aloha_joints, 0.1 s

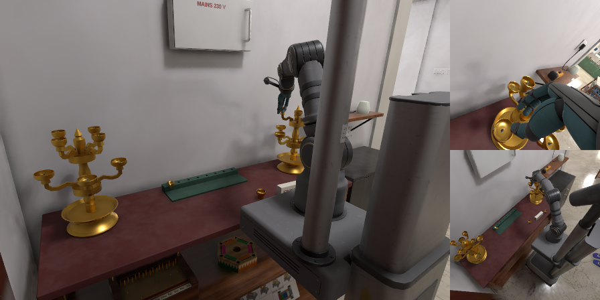R joints 5 22 -31 84 1 40 38, 529 -278 316, 20 10 -98, 44 -90 -1, 22, tips 12 22 104, 20 57 105, 5 57 105. Torso joints 561. Base. Camera -350 562 523, 81 -50 -32, -52 -85 1
[0.091, 0.381, -0.536, 1.469, 0.013, 0.691, 0.655, 0.27, 0.012, 0.022, 0.104, 0.020, 0.057, 0.105, 0.005, 0.057, 0.105, 0.561, 0.000, 0.000, 0.000]

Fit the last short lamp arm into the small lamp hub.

[-0.106, 0.450, -0.612, 1.569, -0.122, 0.616, 0.945, 0.27, 0.012, 0.022, 0.104, 0.020, 0.057, 0.105, 0.005, 0.057, 0.105, 0.561, 0.000, 0.000, 0.000]
